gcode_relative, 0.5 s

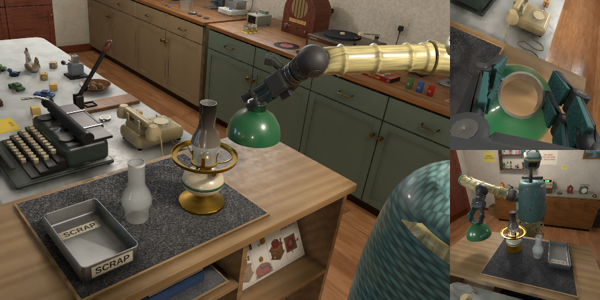R 760 -278 258, 72 5 -69, 7 -100 0, 58. Camera -54 694 742, 61 -64 -47, -69 -72 8

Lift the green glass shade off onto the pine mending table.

G91 G1 X0.4 Y-0.2 Z-107.4 A0.0 B0.0 C0.0 S45.9
